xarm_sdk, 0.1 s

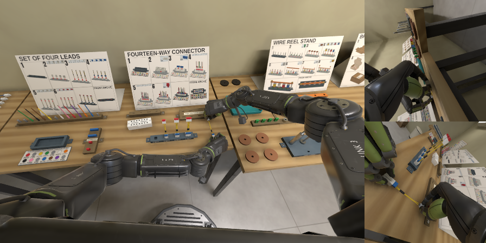R 586 -112 818, 26 11 -96, -12 99 8, 0, tips 16 37 124, 16 56 125, 7 44 66, -10 42 59, -21 40 53. L 462 -133 815, 87 8 -49, -11 99 -3, 1, tips 16 -35 124, 17 -57 125, 7 -45 63, -10 -43 56, -22 -42 51. Base. Head 3 53. Camera 97 3 1420, 60 3 -80, 5 -100 0
right.set_servo_cartesian([585.7, -112.4, 818.1, 175.4, 15.4, -174.5])
right.set_gripper_position(0)
right.move_thumb(15.7, 36.8, 123.8)
right.move_index(16.1, 55.5, 125.1)
right.move_middle(6.7, 44.2, 66.0)
right.move_ring(-9.9, 41.8, 58.6)
right.move_little(-21.2, 40.4, 53.1)
left.set_servo_cartesian([462.3, -133.0, 814.8, -176.1, 60.8, -170.5])
left.set_gripper_position(6)
left.move_thumb(16.1, -35.4, 124.0)
left.move_index(16.5, -57.4, 125.4)
left.move_middle(6.8, -44.6, 63.0)
left.move_ring(-9.7, -43.1, 56.3)
left.move_little(-21.8, -42.1, 51.2)
base.move(0.0, 0.0, 0.0)
head.move(3.0, 52.7)

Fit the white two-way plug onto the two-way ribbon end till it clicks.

right.set_servo_cartesian([585.8, -112.6, 815.7, 175.4, 15.4, -174.4])
right.move_thumb(15.7, 35.8, 123.8)
right.move_index(16.1, 55.5, 124.1)
right.move_middle(6.7, 44.2, 69.0)
right.move_ring(-9.9, 40.8, 60.6)
right.move_little(-21.2, 40.4, 55.1)
left.set_servo_cartesian([466.1, -131.7, 814.6, -176.1, 60.8, -170.5])
left.set_gripper_position(0)
left.move_thumb(18.1, -50.4, 119.0)
left.move_index(18.8, -41.5, 119.4)
left.move_middle(6.7, -44.7, 63.8)
left.move_ring(-9.8, -43.3, 56.2)
left.move_little(-21.2, -41.3, 51.9)
base.move(0.1, 0.0, 0.0)
